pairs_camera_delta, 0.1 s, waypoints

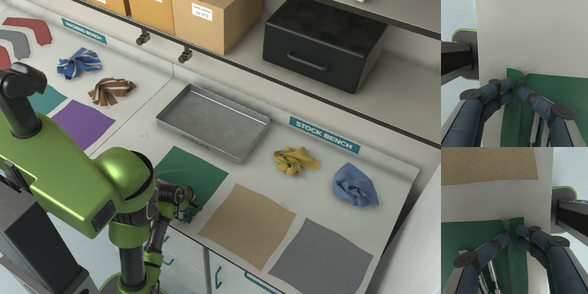R -132 255 1632, 1 64 76, -54 65 -54, 9, tips 0 -15 145, 12 11 147, -12 12 147. L -317 166 1709, 0 65 76, 54 -64 55, 5, tips 0 13 145, 12 -10 146, -12 -8 146. Base. Camera 1437, -1 -64 -77

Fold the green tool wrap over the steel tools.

R: position x=+0 y=+3 z=+1 rotation rx=-0.5 ry=+0.3 rz=+0.7 grip=-6 thumb thumb_x=+0 thumb_y=+4 thumb_z=+0 index index_x=+0 index_y=-3 index_z=+0 middle middle_x=+0 middle_y=-4 middle_z=+0 | L: position x=-1 y=+2 z=+2 rotation rx=+0.2 ry=-1.1 rz=+0.1 grip=-5 thumb thumb_x=+0 thumb_y=-2 thumb_z=+0 index index_x=+0 index_y=+3 index_z=+0 middle middle_x=+0 middle_y=+4 middle_z=+0 | base forward=+1 left=+1 turn_left=+0.0
